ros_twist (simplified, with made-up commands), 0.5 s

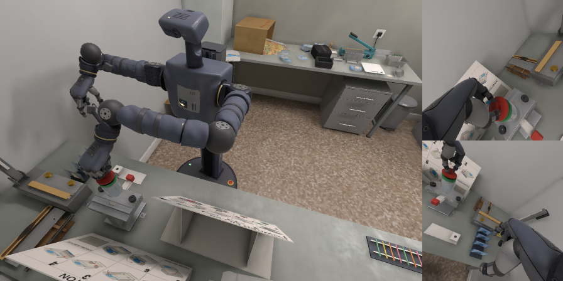R 399 -299 312, 0 0 -100, 100 0 0, 46, tips 15 5 124, 15 88 125, 6 44 74, -10 40 66, -21 39 60. L 597 -25 277, 0 0 -100, -99 17 0, 7, tips 15 -31 124, 16 -61 125, 6 -45 62, -10 -42 56, -22 -42 51. Base. Camera 752 461 811, -62 -33 -72, -48 88 0

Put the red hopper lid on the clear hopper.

right_twist: {linear: {x: 0.000, y: 0.000, z: 0.000}, angular: {x: 0.00, y: 0.00, z: 0.00}}
right_gripper: {position: 0.047}
right_thumb: {thumb_x: 0.000, thumb_y: 0.000, thumb_z: 0.000}
right_index: {index_x: 0.000, index_y: 0.000, index_z: 0.000}
right_middle: {middle_x: 0.000, middle_y: 0.000, middle_z: 0.000}
right_ring: {ring_x: 0.000, ring_y: 0.000, ring_z: 0.000}
right_little: {little_x: 0.000, little_y: 0.000, little_z: 0.000}
left_twist: {linear: {x: 0.000, y: -0.001, z: -0.017}, angular: {x: 0.00, y: 0.00, z: 0.00}}
left_gripper: {position: 0.000}
left_thumb: {thumb_x: 0.000, thumb_y: 0.000, thumb_z: 0.000}
left_index: {index_x: 0.000, index_y: -0.001, index_z: 0.002}
left_middle: {middle_x: 0.000, middle_y: 0.000, middle_z: 0.000}
left_ring: {ring_x: 0.000, ring_y: 0.000, ring_z: 0.000}
left_little: {little_x: 0.000, little_y: 0.000, little_z: 0.000}
cmd_vel: {linear: {x: 0.000, y: 0.000}, angular: {z: 0.000}}
